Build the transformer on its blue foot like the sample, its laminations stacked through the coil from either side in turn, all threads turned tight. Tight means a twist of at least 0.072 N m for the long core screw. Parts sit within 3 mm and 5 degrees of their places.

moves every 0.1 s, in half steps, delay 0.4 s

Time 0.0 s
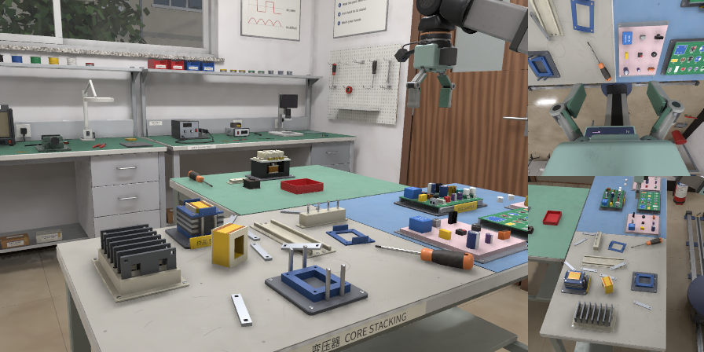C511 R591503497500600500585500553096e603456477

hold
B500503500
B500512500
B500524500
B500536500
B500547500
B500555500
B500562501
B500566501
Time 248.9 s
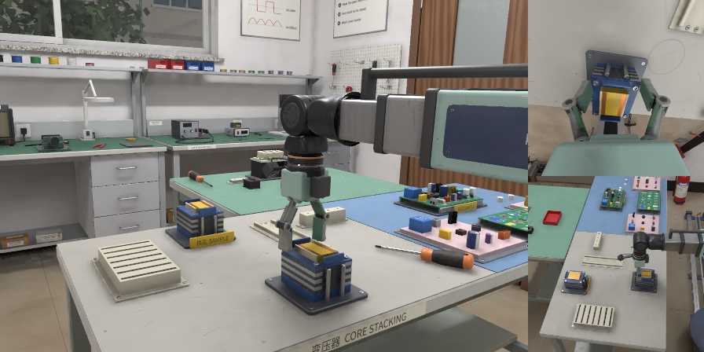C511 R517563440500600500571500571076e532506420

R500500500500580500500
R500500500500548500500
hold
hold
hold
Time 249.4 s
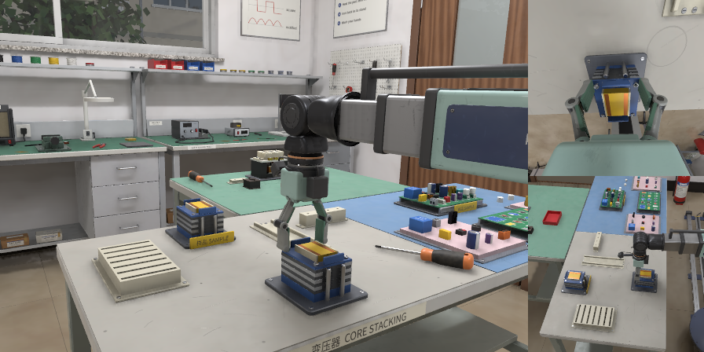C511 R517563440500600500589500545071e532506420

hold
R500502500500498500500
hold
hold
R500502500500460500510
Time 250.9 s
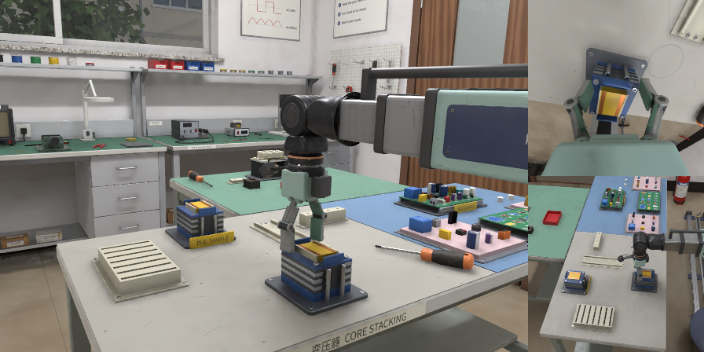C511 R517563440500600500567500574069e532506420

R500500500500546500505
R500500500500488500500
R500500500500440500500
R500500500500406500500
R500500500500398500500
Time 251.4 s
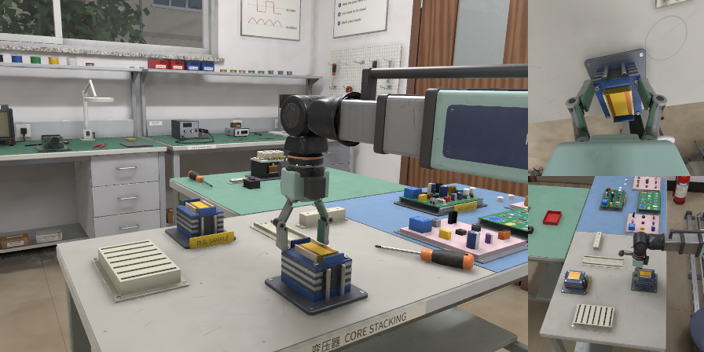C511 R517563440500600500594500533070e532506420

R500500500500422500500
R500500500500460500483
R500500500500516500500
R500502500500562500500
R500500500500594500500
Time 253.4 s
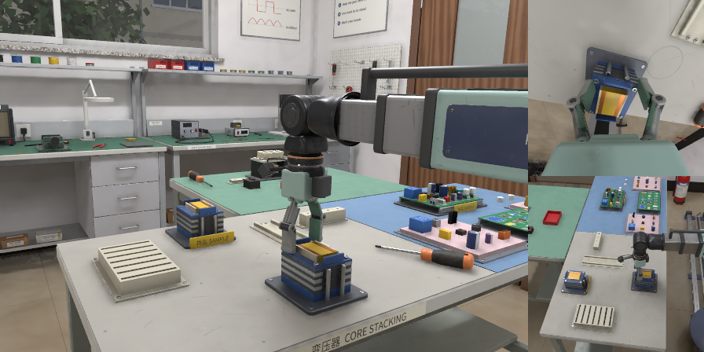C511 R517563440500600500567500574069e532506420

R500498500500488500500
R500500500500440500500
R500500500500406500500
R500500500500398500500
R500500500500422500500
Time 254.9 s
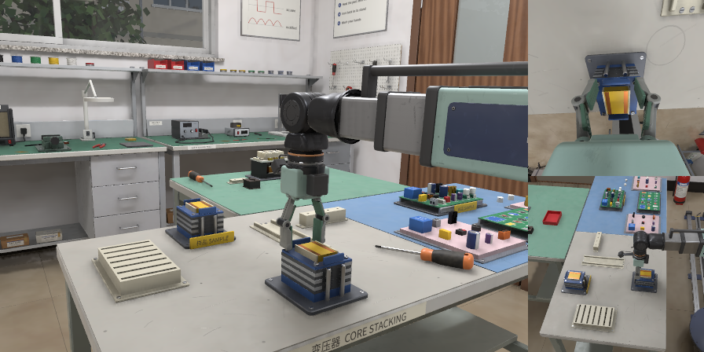C511 R517562440500600500590500544060e532505420

hold
R500500500500500500500
hold
hold
hold
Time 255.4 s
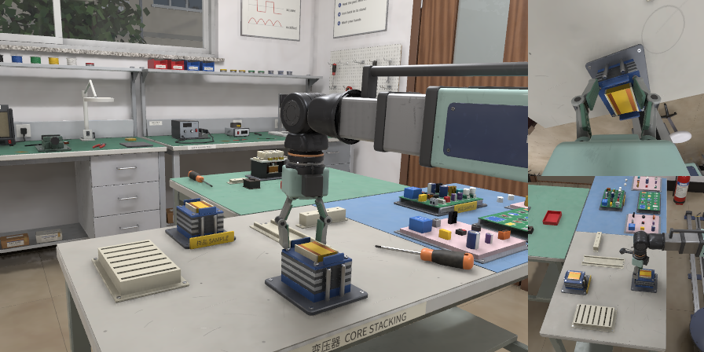C511 R517562440500600500597500525059e532506420

R500500500
hold
hold
hold
R500504500500468500517
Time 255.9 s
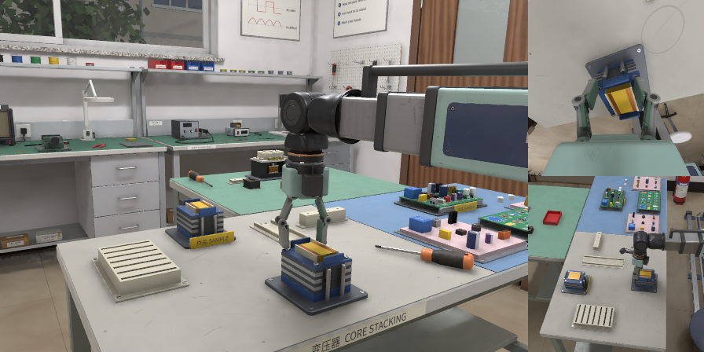C511 R517562440500600500597500525059e532505420

R500508500500434500500
R499510501500406500500
R499506501500400500500
R500502500500424500500
R500500500500460500483
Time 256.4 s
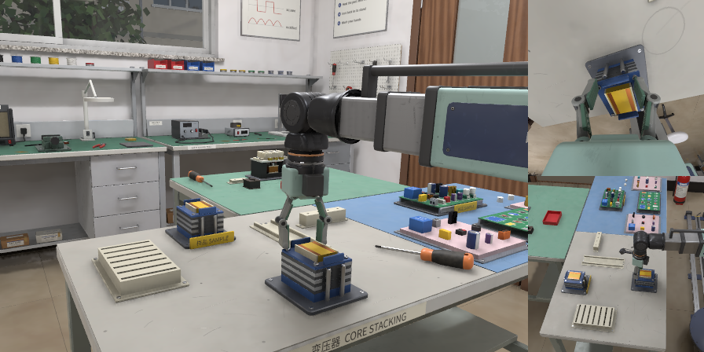C511 R517562440500600500595500532062e532505420

R500502500500514500500
R500502500500562500500
R500500500500592500500
R500508500500602500500
R500508500500580500500
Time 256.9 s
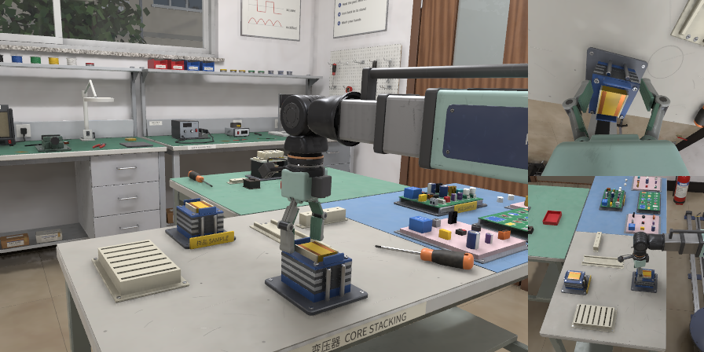C511 R517563440500600500567500575076e532506420

R500510500500544500517
R499508501500488500500
R500508503500442500500
R500502500500410500500
R500500500500400500500
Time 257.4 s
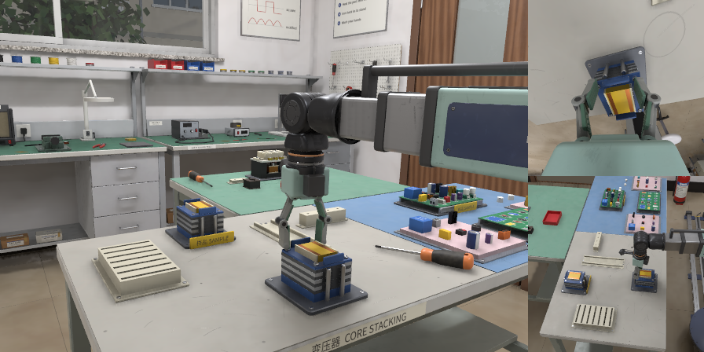C511 R517562440500600501595500530059e532505420

R500500500500424500500
R500500500500460500483
R500500500500516500500
R500502500500562500500
R500500500500594500500
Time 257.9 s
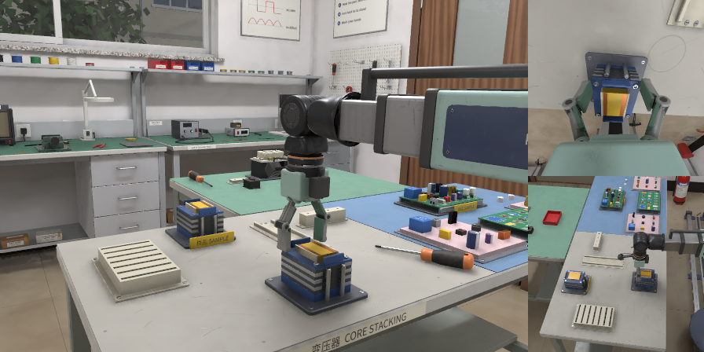C511 R517563440500600500574500567077e532506420

R500504500499604501500
R500508503499580501500
R500508500500550500517
R500508500500522500500
R499508501500506500500
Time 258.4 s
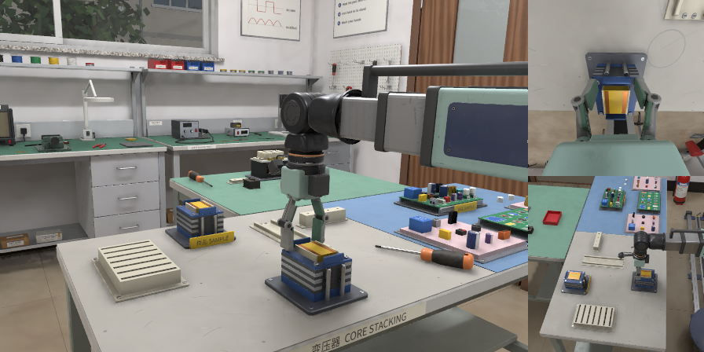C511 R517562440500600501586500551060e532506420

hold
hold
hold
hold
hold
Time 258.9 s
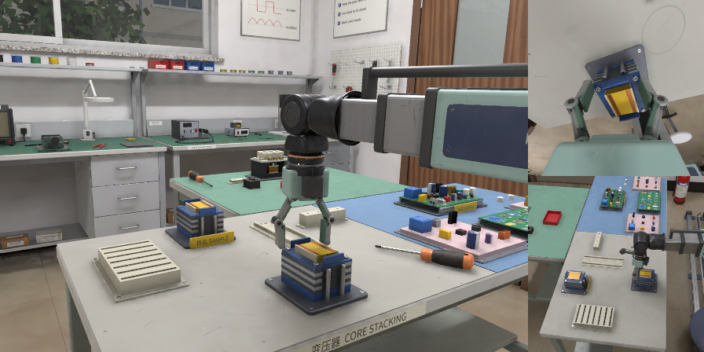C511 R517563440500600500597500526078e532506420

R501480499
R503460500499502501500
R511432500494510506500
R523416503490520513500
R539410506481534524500
R555414508477546534472
R569424508470554540500
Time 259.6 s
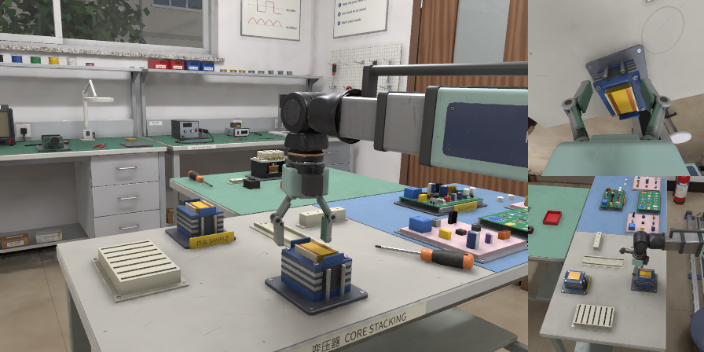C511 R517560440499600500597500525077e532504420

R580436511468560545500
R590450513468560545500
R599462516468562545500
R606476517468562545500
R611488517467562546500
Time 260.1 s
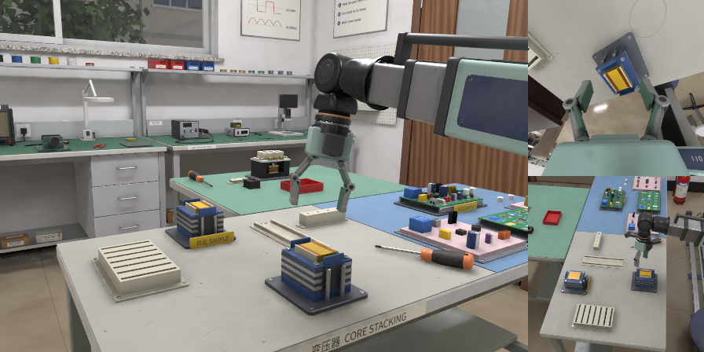C511 R525544441482598491598518502069e547492425

R613502519467562546500
R614512518467562546500
R614522520468562545500
R614530520468562545500
R614540520468562545500
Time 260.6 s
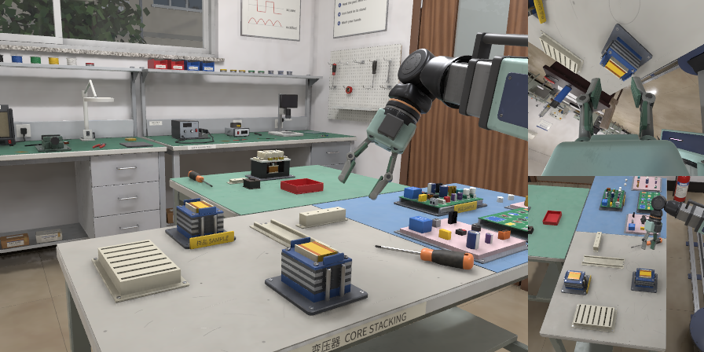C511 R544536444447584486579543456049e580492428

R611548520468562545500
R609556520468562545500
R606560520467562543500
R602566519467562543500
R599570519467562543500
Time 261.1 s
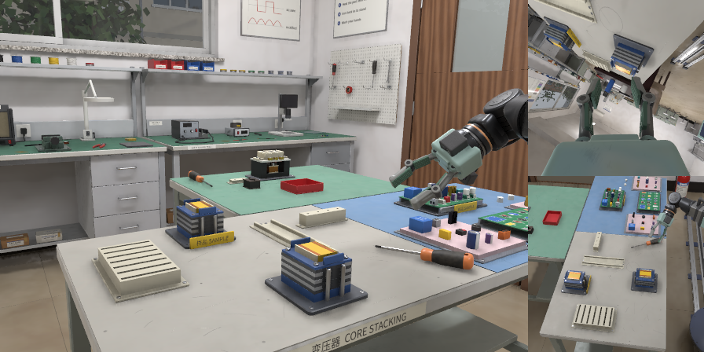C511 R567541447419559499536547420049e611507423

R593574519470562543500
R586576517468560542500
R576576515472554538500
R568572512475546532500
R555562511481534524500
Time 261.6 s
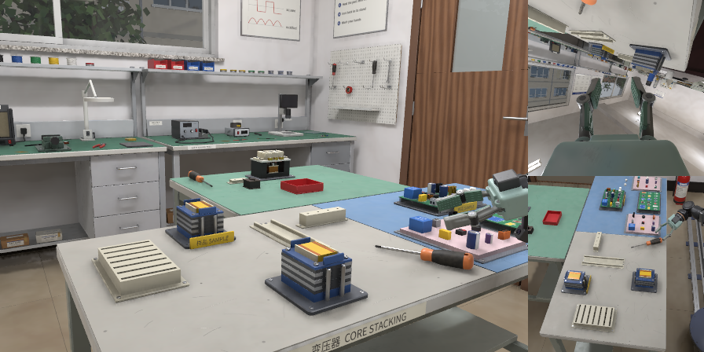C511 R588553451410534526484530406049e632528413

R541550508487524515500
R524532505
hold
hold
hold
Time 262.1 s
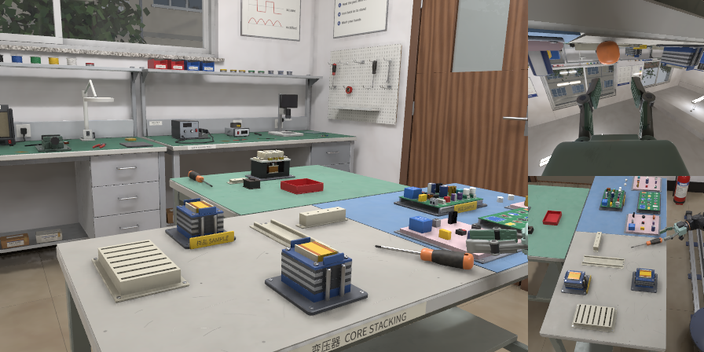C511 R604567454417518553447504415049e641547403

hold
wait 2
R484508510
R470518521
R454528530
R448534536
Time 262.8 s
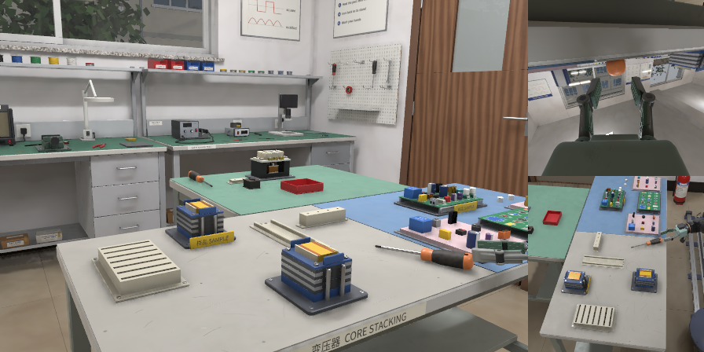C511 R607571454420517557442500418049e642551402

R450532532
R457528528
R473518518
hold
hold
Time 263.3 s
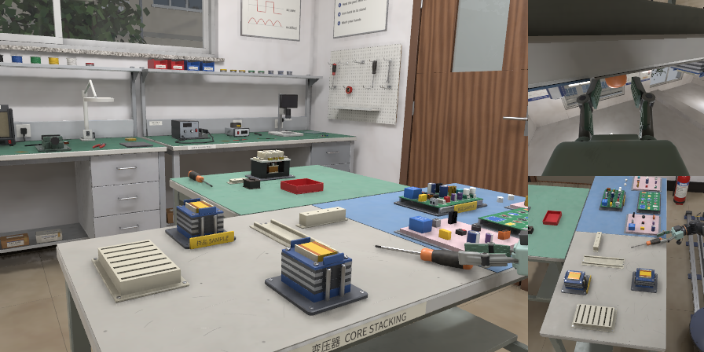C511 R601575458419517557442500418049e638554406

R499500501500502500460
R499500501500502500460
R500500500500500500460
R500500500500500500460
R500500500500500500467
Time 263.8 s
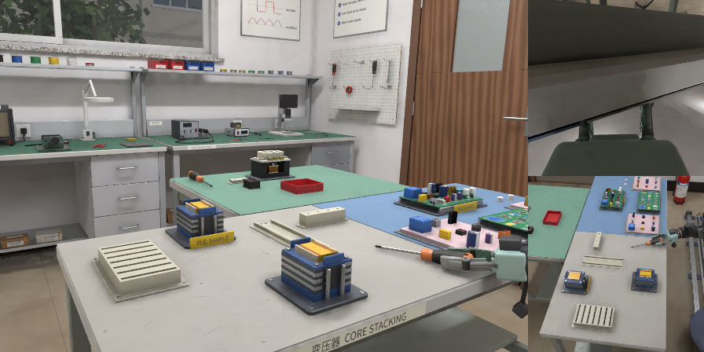C511 R596578462420517557442500418049e634557409

hold
hold
hold
R500482500
R499464499503498497500
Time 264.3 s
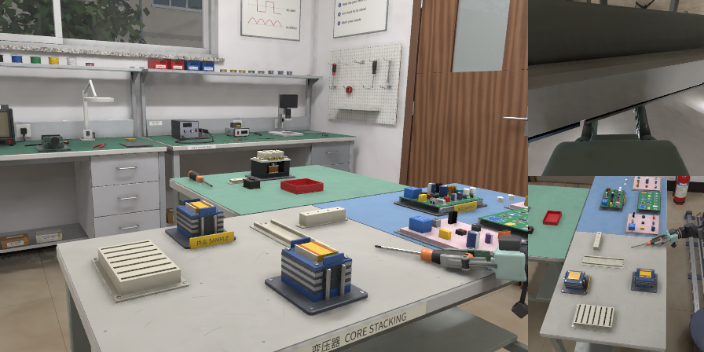C511 R595578462420517557442500419032e633557409

R492450497514492489500
R485446495527486479500
R475446494544474465500
R468446492560466453500
R462446489575454442500
R458448488583448436500
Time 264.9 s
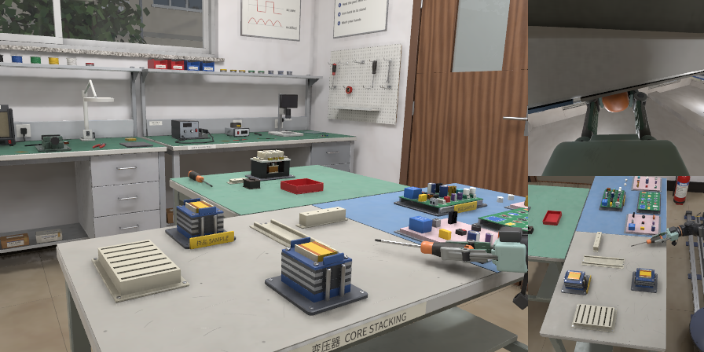C511 R595573462419517556444505418032e633553409

R454448486589440434500
R452448485593436435500
R449448485593432438500
R449448485594428442500
R447448485593426446500
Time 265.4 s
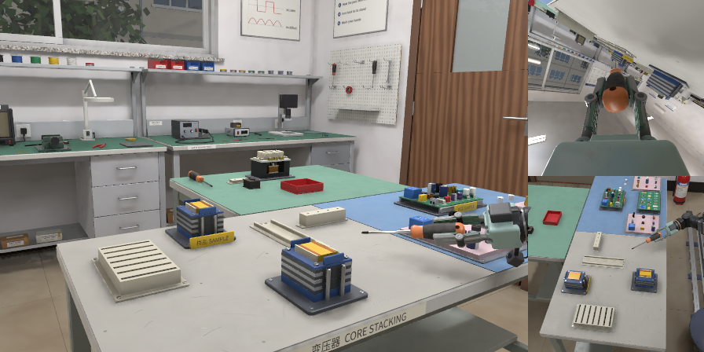C511 R588562460414526543478557421032e630541413

R447450485591422448500
R444450485591420451500
R444450485590416455500
R441448485587412458500
R441448485586408459500
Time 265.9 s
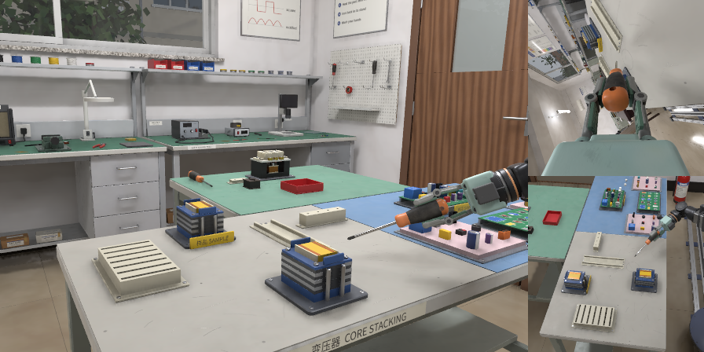C511 R578552457413544522539589476032e623525420

R441450485583406462500
R439450483581402466500
R439452483577400467500
R437450483574396470500
R437452483571392470500
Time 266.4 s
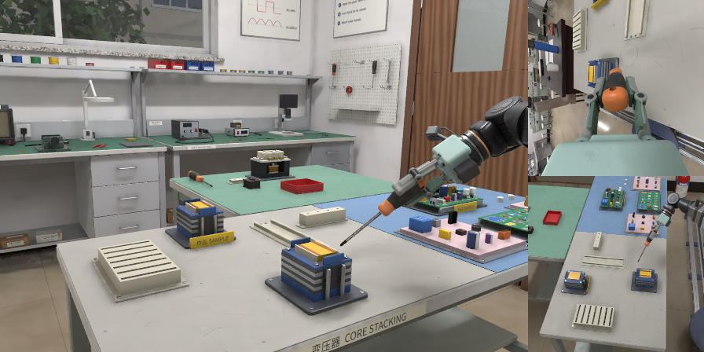C511 R566542455423564505555562556032e610508426

R437452483567390471500
R437452483563388473500
R435454485558386474500
R435454485553382474500
R435456485547380474500
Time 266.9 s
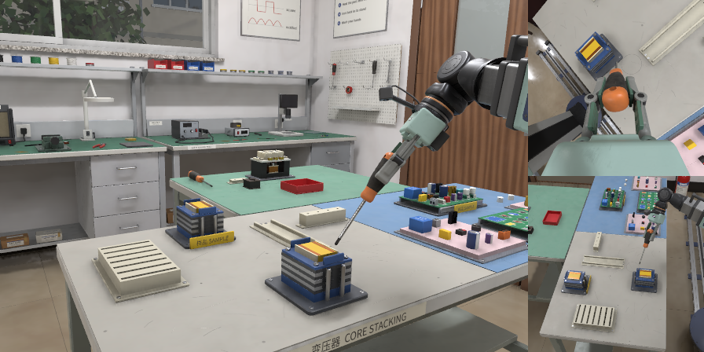C511 R553532451442581494505510599032e592492430

R435458485541378474500
R435462485536378474500
R438466485530378474500
R439472486523382472500
R445478486516394476500
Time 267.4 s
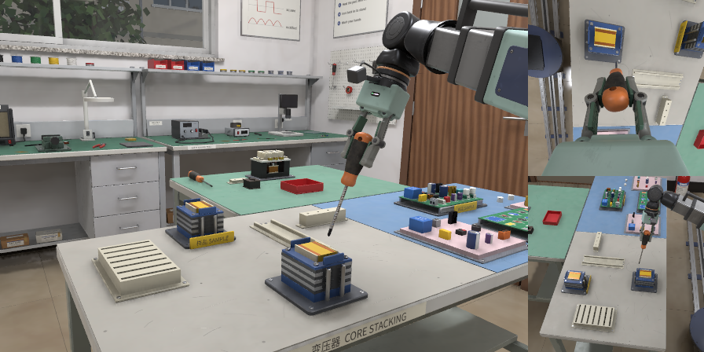C511 R541523448466594490430482569032e570478431

R449486488509408478500
R459498489503430483500
R469512494499450487500
R482528495497472491500
R490536498
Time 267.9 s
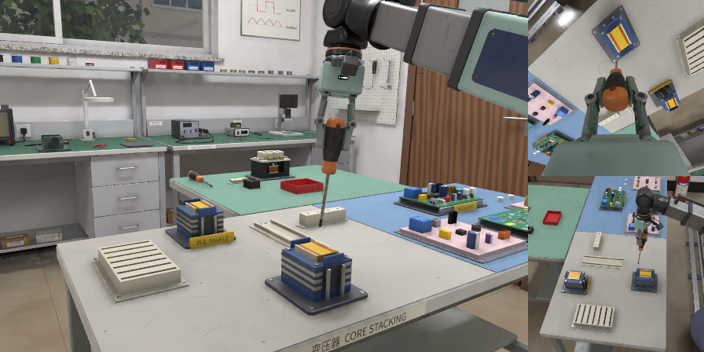C511 R528517446493599491400492494032e546469430

R497528500
R500516500
R500506500
hold
hold
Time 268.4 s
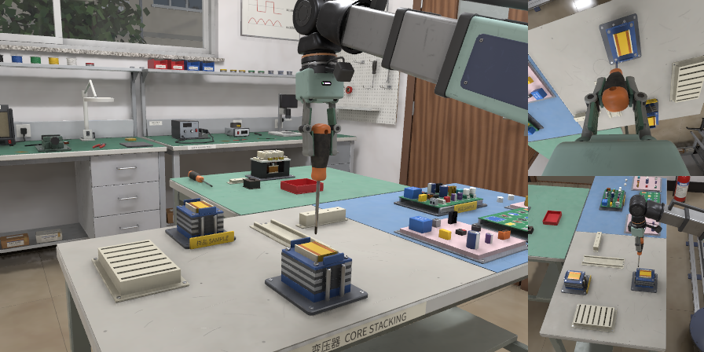C511 R523521445503599490406500467032e535471430

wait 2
R501504499500504500500
R501510499500508500500
R501512499500512500500
R501512499500514500500
R501510499500516500500
R500510500500524500500
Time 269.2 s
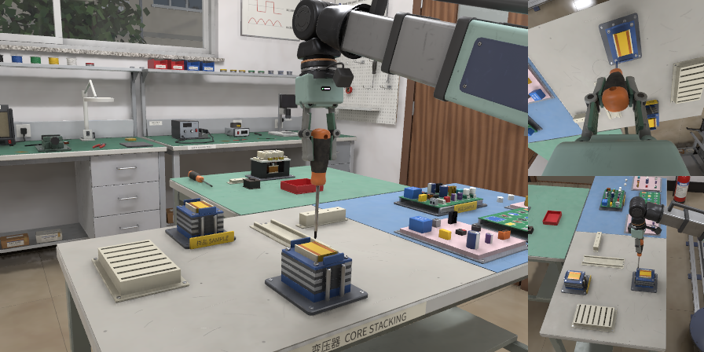C511 R523522445503599490406500467032e534473430

R500508500500558500500
R500506500500596500500
R500506500500628500500
R501506499500642500500
R501506499500646500500
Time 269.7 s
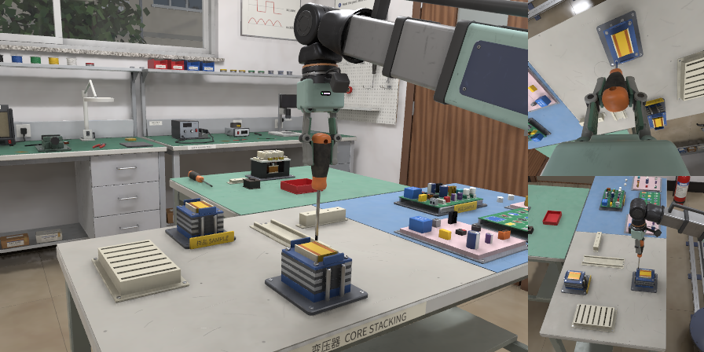C511 R524524444502599490403500477032e535474430

R501508499500648500500
R501506499500648500500
R501504499500648500500
R500504500500648500500
R500504500500648500500
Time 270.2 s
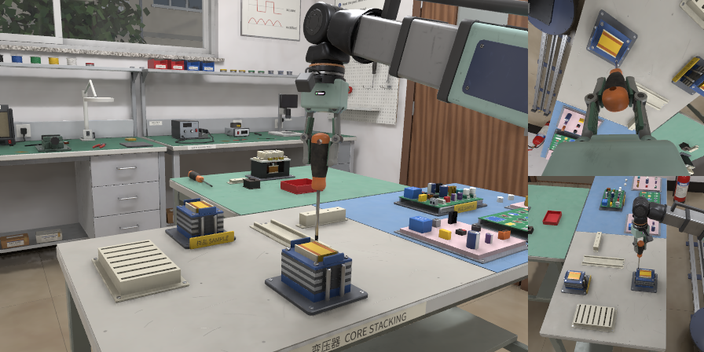C511 R524524444495599491415500553032e539475429

R499504499500648500500
R499504499500642500500
R499504499500618500500
R500500500500496500500
hold
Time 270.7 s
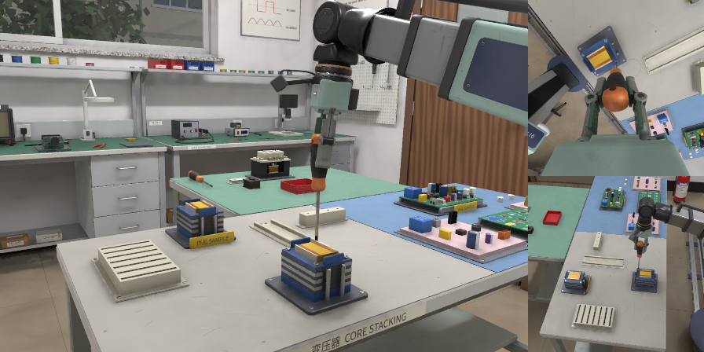C511 R524525444489599500500500600032e542475424

hold
hold
hold
hold
R500504500500516500500
